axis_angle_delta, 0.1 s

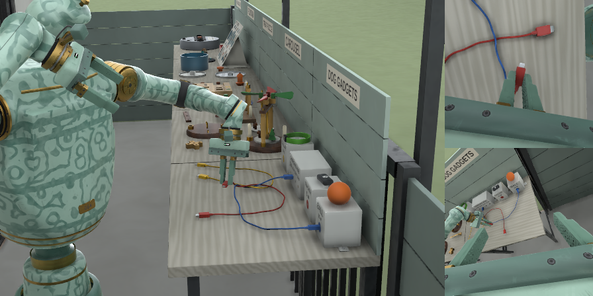R 384 -116 441, 51 60 -61, 55 -78 -31, 110. L 359 362 77, 5 -28 -96, -97 -24 2, 13. Camera 1237 -1051 712, -51 81 -31, 85 53 -2

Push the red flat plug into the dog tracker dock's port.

right position: 0.0 0.0 0.0
left position: 1.6 0.3 0.1; rotation: 0.03 -0.05 1.00 10.0; gripper: 0.0
